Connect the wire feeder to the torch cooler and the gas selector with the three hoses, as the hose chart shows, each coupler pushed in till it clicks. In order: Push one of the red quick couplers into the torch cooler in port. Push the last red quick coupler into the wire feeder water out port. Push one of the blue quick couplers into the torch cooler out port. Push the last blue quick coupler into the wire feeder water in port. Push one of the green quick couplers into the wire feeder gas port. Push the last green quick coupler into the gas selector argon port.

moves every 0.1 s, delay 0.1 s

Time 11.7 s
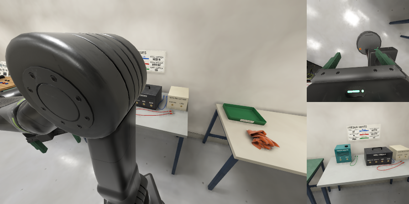C533 R400598319500600500593500538110e479511282

hold
B503501497
B511504489
B523509478
R498501503 B534513468
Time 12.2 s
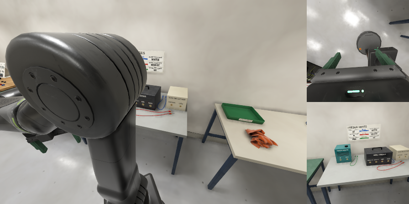C533 R400598319500600500593500538110e479510282

B544516460
B551518453
B556520447
B559521444
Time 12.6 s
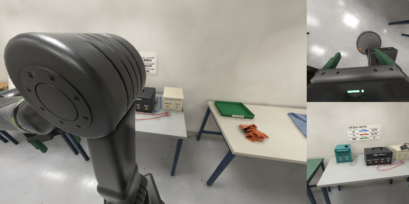C533 R400598319500600500593500538110e481511280

B561521443
B559520444
B555519448
B549517454
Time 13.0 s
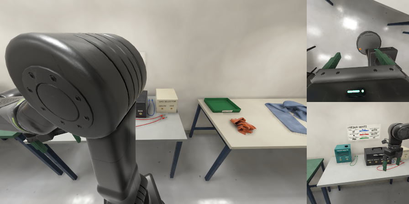C533 R400599319500600500593500538110e482511279

R502499499 B541515461
B532511470
B521508480
B509504491
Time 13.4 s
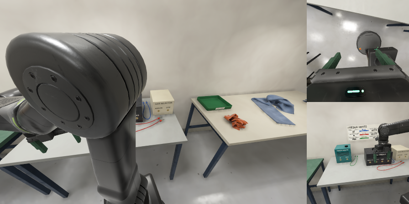C533 R400599319500600500593500538110e481511280

hold
hold
hold
hold
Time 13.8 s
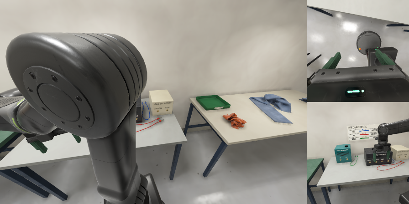C533 R400598319500600500593500538110e479511282

hold
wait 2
R501503500
R500509500e500509500
R500515500e500518500
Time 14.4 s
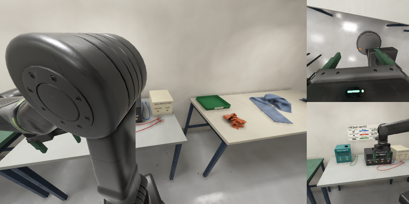C533 R400599319500600500593500538110e479511282

R501521500e500522500
R501525501e499521500
R501525501e498521500
R500522500e499521500
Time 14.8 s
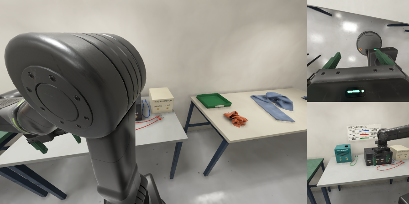C533 R400600319500600500593500538110e479511282

R500521500e500521500
R500520500e500521500
R501521500e500521500
R501521500e500521500
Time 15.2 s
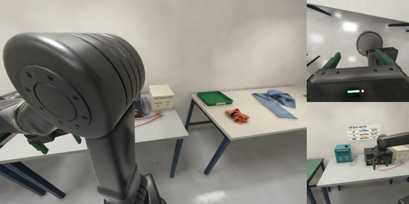C533 R400600319500600500593500538110e478511282

R500519501e500521500
R500519501e500521500
R500519500e501521500
R501514500e502521499
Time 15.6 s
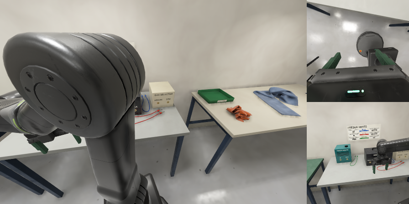C533 R400600319500600500593500538110e479511282

R501507500e502513499
hold
hold
R504502505500501500485
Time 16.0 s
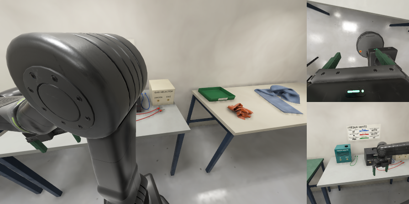C533 R400598319500600500593500538110e479511282

R509503510501502500470
R517505519502505501500
R525508528503507501460
R531509535504508501460
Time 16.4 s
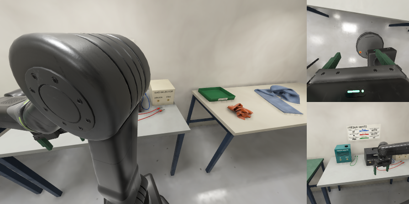C533 R404600323500600501594500534110e481511281

R533510539504509501460
R534511540504510501500
R535511540505510501464
R535511540505510500500
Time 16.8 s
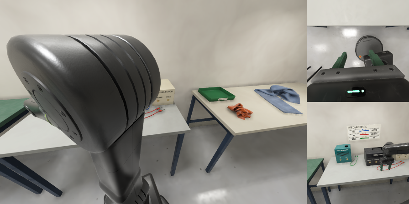C533 R418604339498600506598501521070e482511278

R535510540505510500500
R535511540505510500500
R535511540505510500500
R535510541505510499500
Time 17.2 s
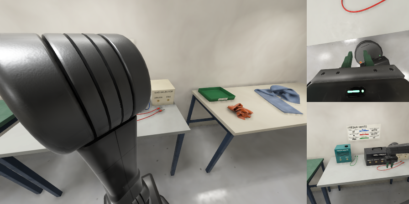C533 R433609356499599513600501506034e478511278

R535510541505510499500
R535510540505510499500
R536510540505510499500
R536511540505510499500
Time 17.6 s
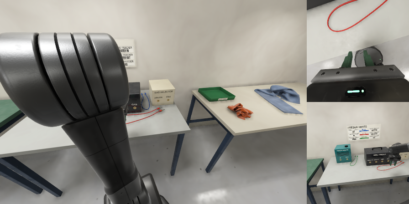C533 R449613374501598519600500491034e472510286

R535511541505510499500
R535510541505510498500
R535510540505510498500
R534510541505510498500
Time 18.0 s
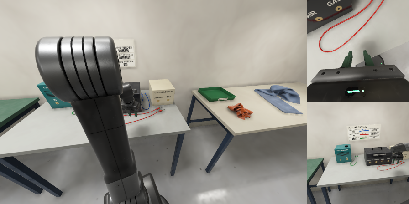C533 R465618391506597525597500476034e469512299

R534511541505510498500
R534511541504510498500
R534510541504510498500
R534510541505510498500
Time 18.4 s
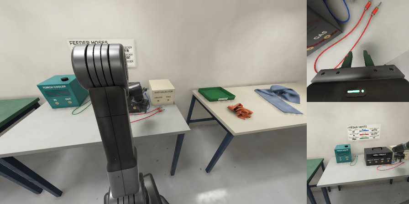C533 R480623408512595529592500461034e469516315

R534510541505510498500
R534510541504510497500
R532510540504510497500
R530509537504509498500
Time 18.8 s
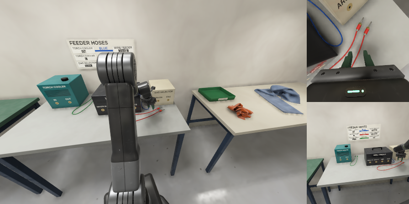C533 R495627426520593532585500448034e471522332

R526508533504508498500
R519505524503506498500
R512503515502503498500
R506501508502502499500
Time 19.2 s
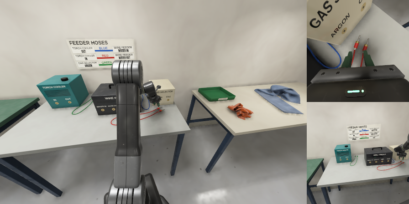C533 R507631440526591533579500438034e475530344

R503500505
R502500502
R501500501
hold
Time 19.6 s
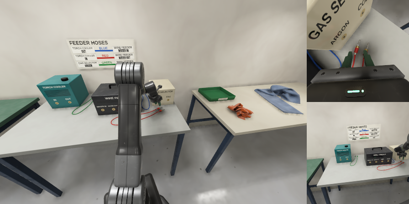C533 R509632443527590534577500437034e475531346

hold
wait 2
R500499499500501500500
R499499498
R499498498
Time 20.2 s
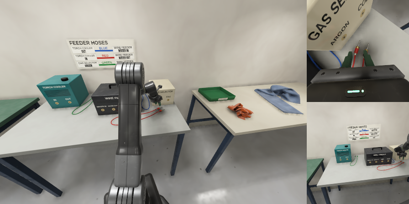C533 R509632443527590534577500436034e475532347

R499498498
hold
hold
R499504501
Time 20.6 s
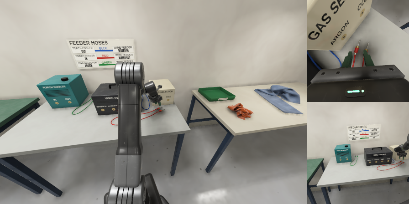C533 R509632443528590533577500436034e475531347

R499510502500501500500
R499518504500503500500
R499524506500504500500
R500524505500503500500
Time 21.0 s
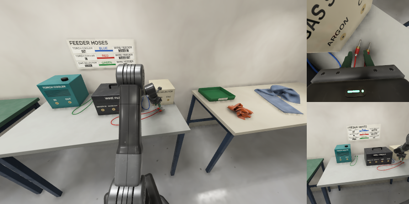C533 R509638445528590532575500434034e475534350

R501519503
R502513501
R502509501
R501506501
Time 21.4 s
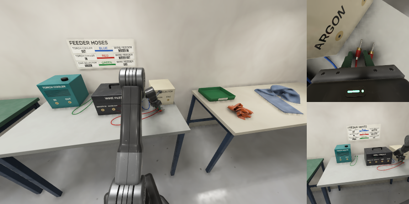C533 R509646447529590532574500432034e475539355

R500503500
R500501499
R500501499500500500466
hold
hold
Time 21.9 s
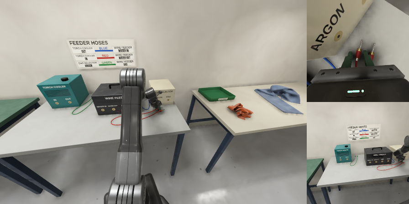C533 R510647447529590532574500432034e476540357

hold
hold
hold
hold
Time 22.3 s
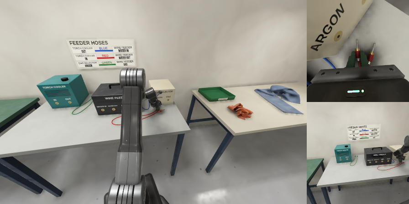C533 R510647447529590532574500432015e476540357

hold
R499497499
R499491498
R497479496
R496469494
R495466494
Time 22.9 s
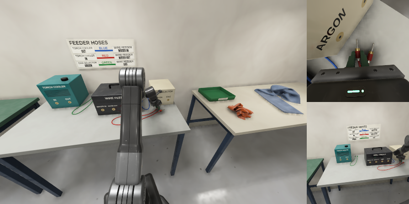C533 R509643446529590532574500432015e475538354

R495469494
R497476496
R498484497
R499493498
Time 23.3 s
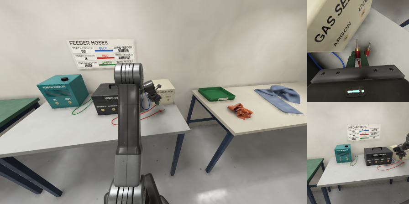C533 R508630445529590532574500433015e474532348

hold
hold
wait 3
R498494497
R496487494500499500500
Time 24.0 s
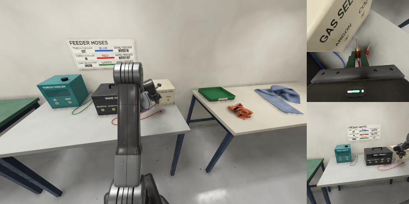C533 R507629444529590532574500432015e474531347

R492476490500496500500
R488467486500495500500
R482459483500494500500
R477457481499493500500
